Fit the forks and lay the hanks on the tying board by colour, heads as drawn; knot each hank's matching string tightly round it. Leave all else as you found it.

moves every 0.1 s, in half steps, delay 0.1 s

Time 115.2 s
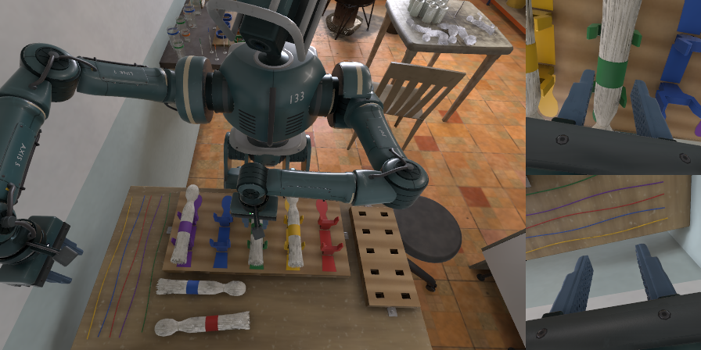C556 R405639287500600500496500400046e401578362 L499667323503600497401503516039e572610320

L462486474490534493500
L463492472492534491500
L462496471492536491500
L461500472490536493500
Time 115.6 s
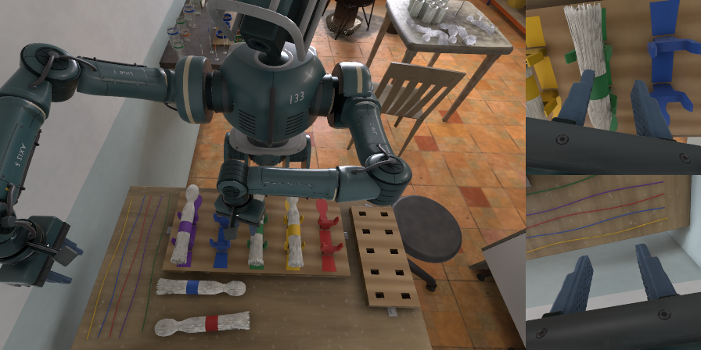C556 R405639287500600500496500400046e401578362 L491664317507599490409511540039e562607320

L459502474492534494500
L461504472492534494500
L461506472490536493500
L461508472490536493500
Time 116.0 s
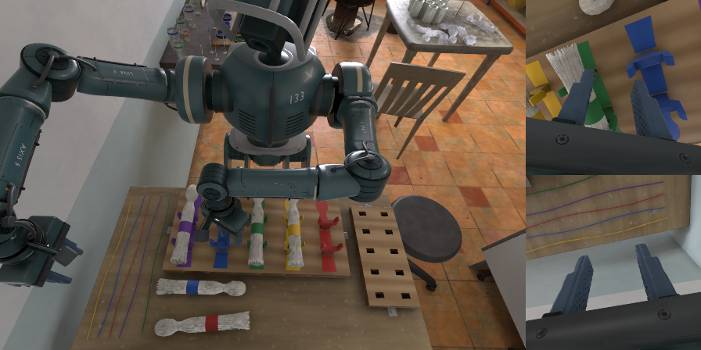C556 R405639287500600500496500400046e401578362 L482664311509598482423518561039e553606322

L462510474492534491500
L462512474492534491500
L462516474490536493500
L464518475492536494500
